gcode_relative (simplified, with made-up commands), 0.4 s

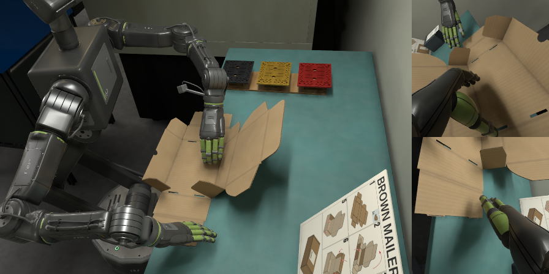R 362 -538 872, 6 -28 -96, 72 68 -16, 27, tips 56 104 75, 28 141 98, 5 150 105, -18 145 97, -40 123 85. L 435 -174 902, -1 8 -100, 15 99 7, 96, tips 15 12 123, 21 -106 124, 4 -106 125, -12 -107 122, -28 -103 103. Base. Camera 539 -938 1690, -10 71 -69, 99 4 -11

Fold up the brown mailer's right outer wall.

T1 G91 G1 X-42.0 Y25.9 Z5.4 A5.7 B-8.3 C-0.9 S28.2
T1 M100 (index) -1.3 2.6 -1.6
T1 M100 (middle) -0.8 0.7 -1.3
T2 G91 G1 X-44.8 Y-4.7 Z25.0 A4.8 B-0.3 C21.1 S95.8
